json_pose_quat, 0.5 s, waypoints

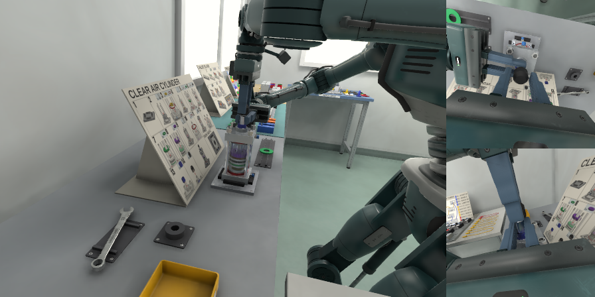R 447 -68 966, 12 99 -1, 99 -12 0, 15. L 447 -64 1000, 1 0 -100, 10 100 0, 36. Base. Camera 376 608 1143, 16 -92 -37, -98 -20 7
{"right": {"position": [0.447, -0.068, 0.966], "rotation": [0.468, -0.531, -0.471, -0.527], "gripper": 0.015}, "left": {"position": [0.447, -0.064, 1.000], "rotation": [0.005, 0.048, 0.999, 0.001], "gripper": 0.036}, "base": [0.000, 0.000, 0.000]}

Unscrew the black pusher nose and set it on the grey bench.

{"right": {"position": [0.447, -0.068, 0.967], "rotation": [0.469, -0.530, -0.470, -0.528], "gripper": 0.000}, "left": {"rotation": [0.006, 0.102, 0.995, 0.003], "gripper": 0.000}}
